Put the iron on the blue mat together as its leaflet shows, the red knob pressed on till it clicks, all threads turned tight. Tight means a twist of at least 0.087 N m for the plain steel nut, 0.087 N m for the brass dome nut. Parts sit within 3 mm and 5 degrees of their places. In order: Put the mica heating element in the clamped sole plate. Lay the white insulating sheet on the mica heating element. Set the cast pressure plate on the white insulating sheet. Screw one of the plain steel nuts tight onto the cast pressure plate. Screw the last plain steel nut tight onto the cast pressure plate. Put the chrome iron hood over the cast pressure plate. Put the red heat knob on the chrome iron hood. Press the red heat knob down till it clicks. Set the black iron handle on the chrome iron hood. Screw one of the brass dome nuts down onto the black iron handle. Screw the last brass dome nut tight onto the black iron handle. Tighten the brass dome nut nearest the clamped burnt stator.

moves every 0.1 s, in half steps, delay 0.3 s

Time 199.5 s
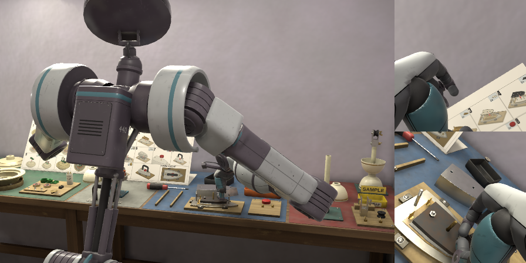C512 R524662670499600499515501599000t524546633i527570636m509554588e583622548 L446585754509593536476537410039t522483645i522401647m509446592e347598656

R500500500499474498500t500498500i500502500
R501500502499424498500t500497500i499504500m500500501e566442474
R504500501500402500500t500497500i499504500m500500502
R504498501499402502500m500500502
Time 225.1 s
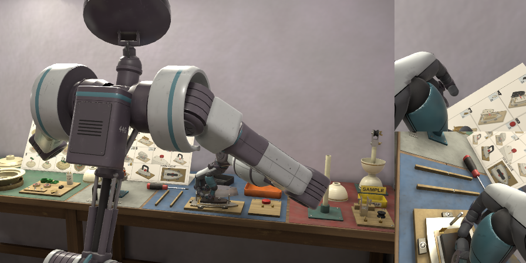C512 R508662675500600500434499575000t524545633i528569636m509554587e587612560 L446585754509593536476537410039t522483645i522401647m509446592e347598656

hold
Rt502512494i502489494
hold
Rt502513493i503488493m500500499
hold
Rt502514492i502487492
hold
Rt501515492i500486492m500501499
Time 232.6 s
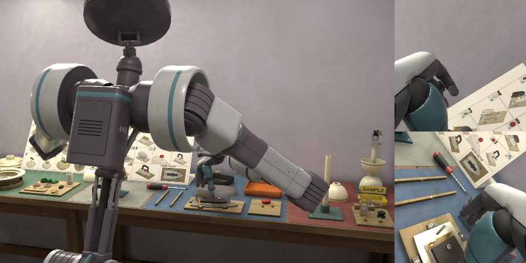C512 R508650674501600500461500592119t522487652i533629654m509626655e586614559 L446585754509593536476537410039t522483645i522401647m509446592e347598656

hold
R501482502502502501500t500507501i500493501m500497500
R502464507504506501500t500508501i500492501m500495500
R507452527508512500500t500507501i500493501
R514456552511520499500i500497500m500495500
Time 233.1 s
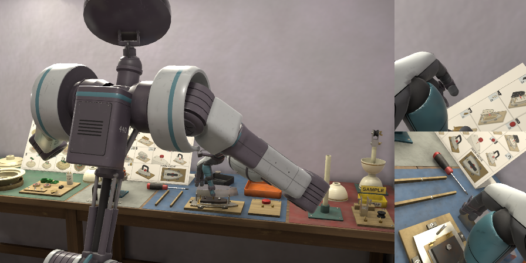C512 R508650674500600500461500592119t521486652i534630654m509630655e586614559 L446585754509593536476537410039t522483645i522401647m509446592e347598656

R520468575511526499500t500502500i500499500m500499500e482502540
R522486588508528500500t500506501i500498500m500498500
R525500593502528501500t499500500i499500500m500497500
R525508593498528501500t500499500i500501500
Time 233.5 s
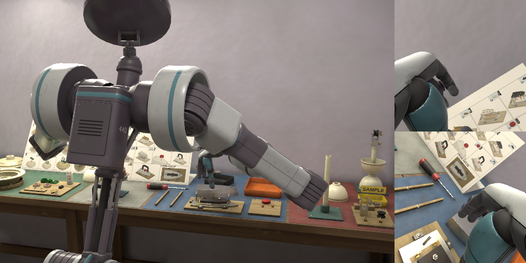C512 R511640682501600506472494596108t522494653i534621655m509624655e584613564 L446585754509593536476537410039t522483645i522401647m509446592e347598656

R521516583494528500500i500501500m500498500
R517526570491524502500
R512532545492516500500t500499500
R507536519494510498500
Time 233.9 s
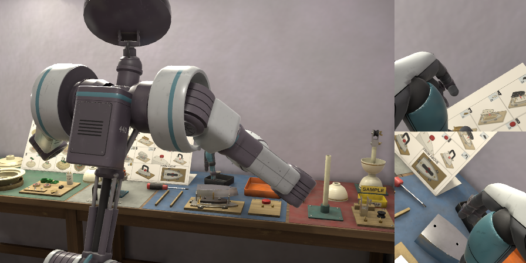C512 R516640702500600506493495600105t521496653i533622655m509621654e575615578 L446585754509593536476537410039t522483645i522401647m509446592e347598656

R503522505
R500508500
Re504494499
R500502500500500500500
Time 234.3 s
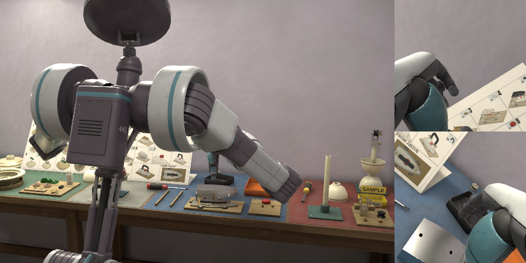C512 R518647709500600499504501600107t521495653i534622655m509621654e570616583 L446586754509593536476537410039t522483645i522401647m509446592e347598656

hold
R500504500
R499518502
R501534502
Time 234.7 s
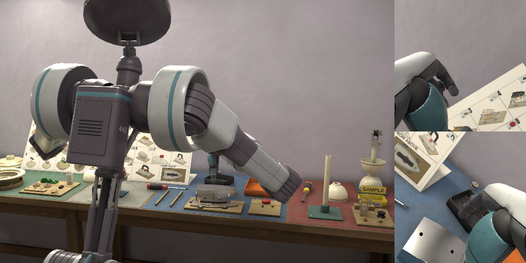C512 R518647710500600500504500600107t521495653i534622655m509621654e571615583 L446585754509593536476537410039t522483645i522401647m509446592e347598656

R501546502500502500500
R501550502
R499548502
R500544500
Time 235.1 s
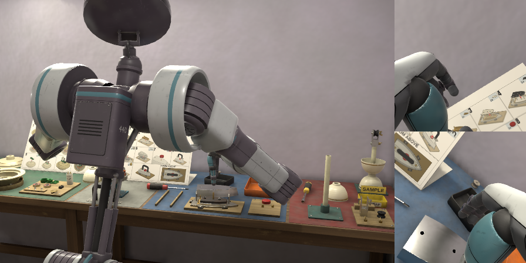C512 R518653710500600500505500600107t521495653i534622655m509621654e569618582 L446585754509593536476537410039t522483645i522401647m509446592e347598656

R498538499
R501534498
R500518500
hold
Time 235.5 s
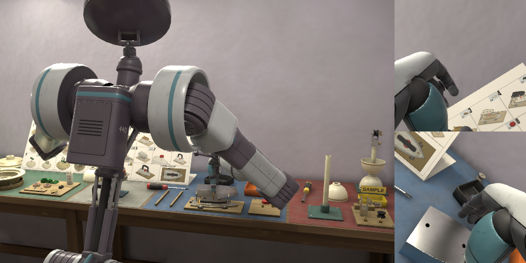C512 R518663710500600499505501600107t521495653i534622655m509621654e567621580 L446585754509593536476537410039t522483645i522401647m509446592e347598656

hold
Rt500501500i500498500m500498500
R500502500t500505500i500495500m500495500
hold
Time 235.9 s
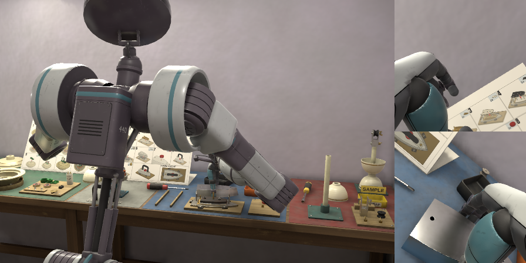C512 R518666710500600500505500600106t521495653i534621655m509621654e567622580 L446585754509593536476537410039t522483645i522401647m509446592e347598656

Rt500504500i500495500m500495500
Rt500504500i500495500m500495500
Rt500504500i500495500m500495500
Rt500504500i500495500m500495500
Rt500504500i500495500m500495500
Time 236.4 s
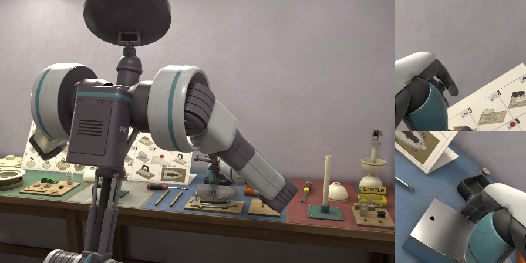C512 R518666710500600500505500600094t522500653i533615655m509615654e566622580 L446585754509593536476537410039t522483645i522401647m509446592e347598656

Rt500504500i500495500m500495500
Rt500504500i500501500m500495500
Rt500499500m500495500
Rm500499500
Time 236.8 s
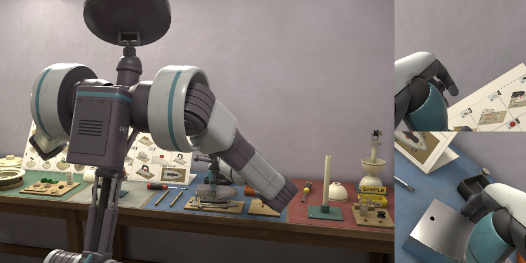C512 R518666710500600500505500600084t522505653i534610655m509608654e566622580 L446585754509593536476537410039t522483645i522401647m509446592e347598656

Rt500508500i500494500m500496499
Rt501519500i500489500m500493499
Rt501526499i499486500m500489498
Ri499488500m500489499
Rt501525499i499487500m500487499
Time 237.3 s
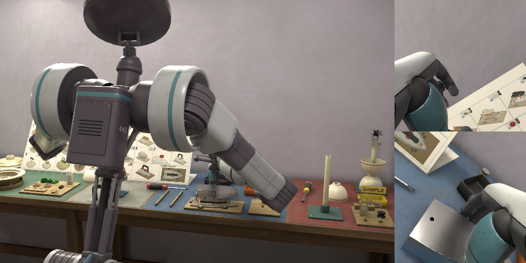C512 R518666710500600500505500600080t521507654i534608655m509606655e566622580 L446585754509593536476537410039t522483645i522401647m509446592e347598656

hold
Ri499487500m500487498
R500496500t501525498
R500482500
R500464500e510484507
R500438500502500501500e516478509
R501420498504502499500e519478508
R497414480506504500500e522482496
